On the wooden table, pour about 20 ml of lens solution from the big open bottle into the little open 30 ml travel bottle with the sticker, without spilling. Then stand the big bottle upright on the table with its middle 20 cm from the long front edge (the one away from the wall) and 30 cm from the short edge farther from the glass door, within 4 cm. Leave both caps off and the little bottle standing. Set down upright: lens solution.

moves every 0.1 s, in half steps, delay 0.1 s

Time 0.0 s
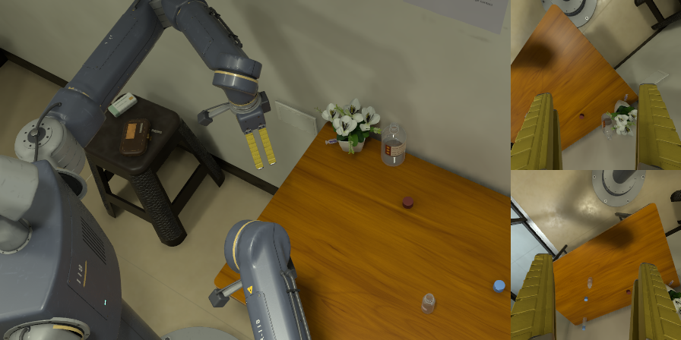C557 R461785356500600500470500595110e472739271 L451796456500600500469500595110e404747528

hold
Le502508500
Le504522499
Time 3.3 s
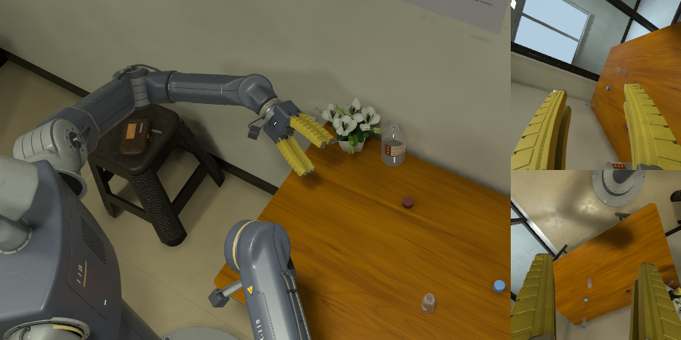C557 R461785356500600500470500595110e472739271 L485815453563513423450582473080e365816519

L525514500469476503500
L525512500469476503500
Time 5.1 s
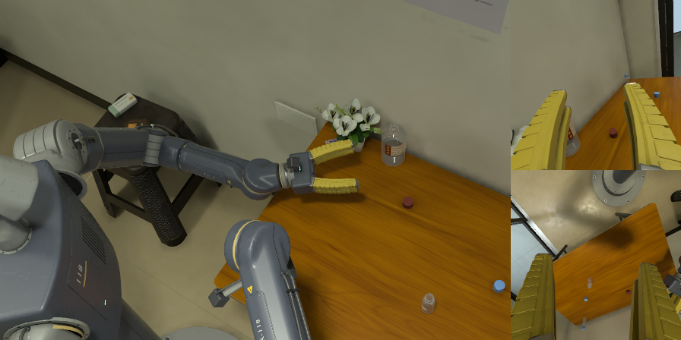C557 R461785356500600500470500595110e472738271 L507827453599491506507512401080e371842489

L522516501477466509500
L522516501479466512500
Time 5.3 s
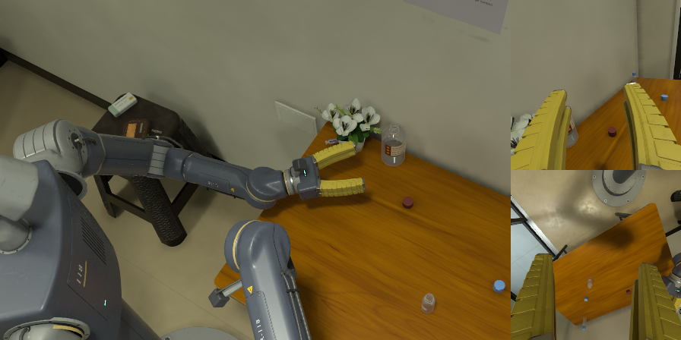C557 R461784356500600500470500595110e472738271 L509829454598495518518504402080e374847481

L523516499479466512500
L522514501481466512500
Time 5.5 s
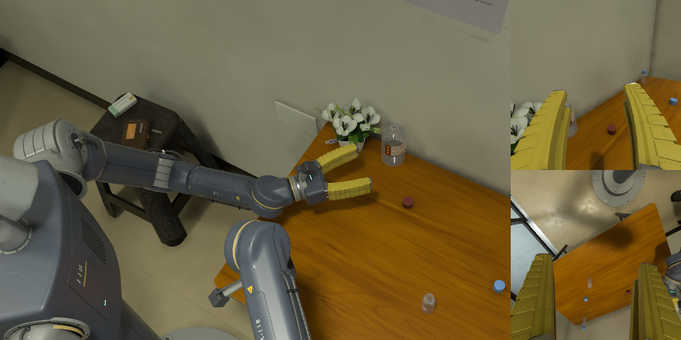C557 R461784356500600500470500595110e472738271 L511831454596501529529498404080e378850471

L522516501481466512500
L522516503483466512500
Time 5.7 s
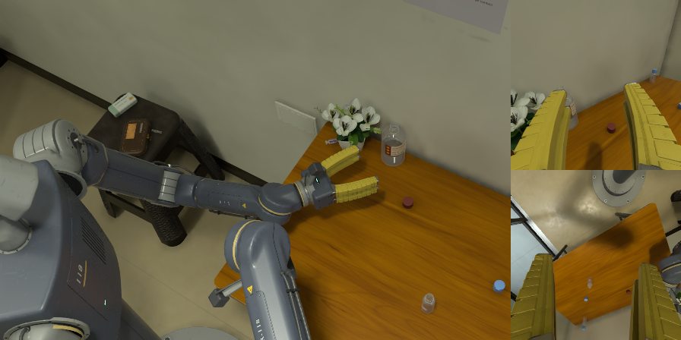C557 R461785356500600500470500595110e472738271 L514833454590509543543492410080e383852461

L519518504482466514500
L519518508484464515500
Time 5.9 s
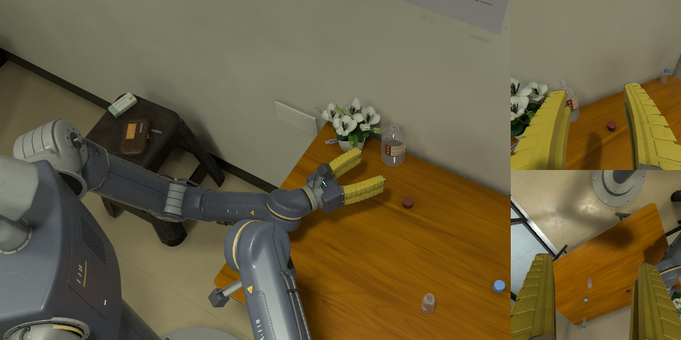C557 R461784356500600500470500595110e472738271 L516834454586514550551490415080e387853450

L518520512484464515500
L517520514486464515500
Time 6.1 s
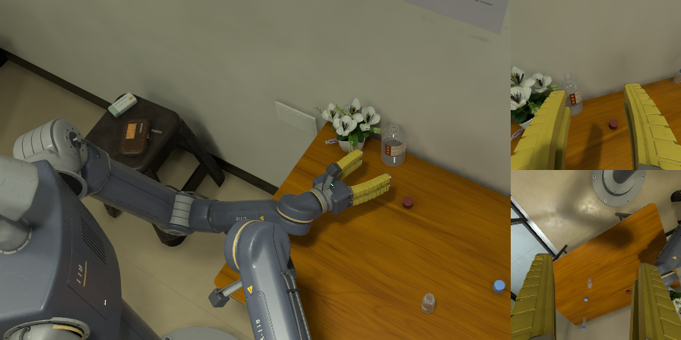C557 R461785356500600500470500595110e472738271 L518836455578522559562488423080e393853440

L514522518488464518500
L514522518490466518500
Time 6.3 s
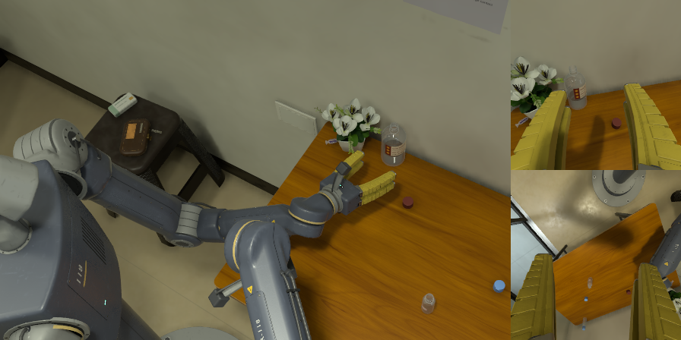C557 R461784356500600500470500595110e472738271 L519838457568529567572489431080e399851432

L512524519490466518500
L513526524492466519500e564460453
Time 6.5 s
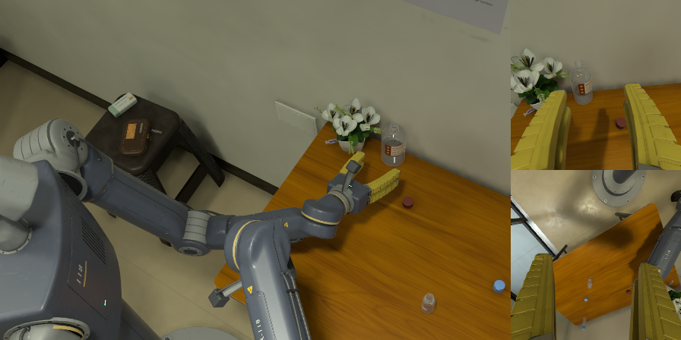C557 R461784356500600500470500595110e472738271 L521841459558536573580492441080e405847425

L514528528493468521500
L518536539496474518500
